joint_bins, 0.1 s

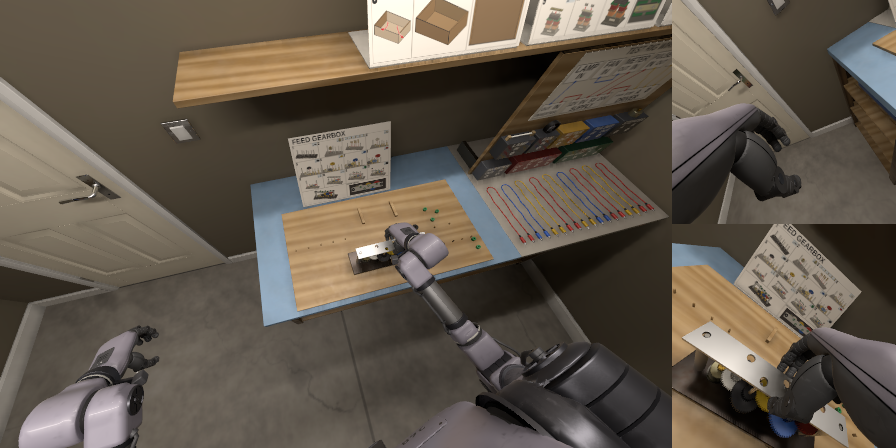R joints -17 17 120 2 -66 25, 391 -360 131, 1 -1 -100, 97 -25 2, 35, tips 15 20 125, 23 70 125, 5 70 125, -12 43 56, -28 40 51. L joints -9 36 122 26 -72 19, 441 389 206, 0 0 -100, -100 0 0, 44, tips 15 -18 124, 23 -76 126, 5 -76 125, -13 -76 122, -34 -77 109. Torso joints 797. Base. Head -29 62. Camera 216 -32 871, 41 -23 -88, -49 -87 0

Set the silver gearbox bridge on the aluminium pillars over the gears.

128 127 126 127 130 127 54 128 128 128 128 128 128 128 128 128 128 128 128 128 128 128 128 128 128 128 128 128 117 128 128 128 128 128 128 128 128 128 128 128 128 128 128 128 128 128 128 128 128 128
